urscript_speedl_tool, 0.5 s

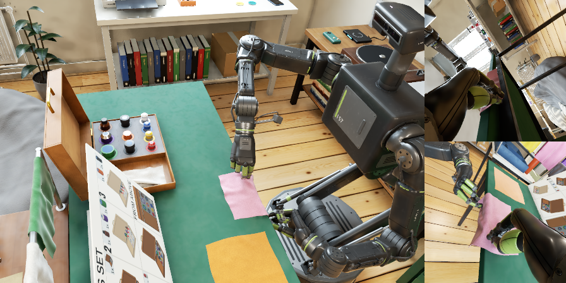R 175 842 730, 3 100 -8, -5 -8 -100, 0, tips 16 49 121, 24 48 125, 6 46 124, -10 43 56, -22 42 51. L 237 903 600, -97 9 23, -23 1 -97, 0, tips 14 -42 126, 25 -48 125, 9 -52 127, -10 -42 56, -22 -42 51. Base. Camera 1635, 5 69 72, 100 -8 0

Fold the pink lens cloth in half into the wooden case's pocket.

speedl(in_tool([0.000, 0.000, 0.000, 0.00, 0.00, 0.00]), a=5) # right
rq_move(255) # right
set_thumb([0.000, 0.000, 0.000]) # right
set_index([0.000, 0.000, 0.000]) # right
set_middle([0.000, 0.000, 0.000]) # right
set_ring([0.000, 0.000, 0.000]) # right
set_little([0.000, 0.000, 0.000]) # right
speedl(in_tool([0.000, 0.000, 0.000, 0.00, 0.00, 0.00]), a=5) # left
rq_move(255) # left
set_thumb([0.000, 0.000, 0.000]) # left
set_index([0.000, 0.000, 0.000]) # left
set_middle([0.000, 0.000, 0.000]) # left
set_ring([0.000, 0.000, 0.000]) # left
set_little([0.000, 0.000, 0.000]) # left
set_base([0.000, 0.000, 0.000])
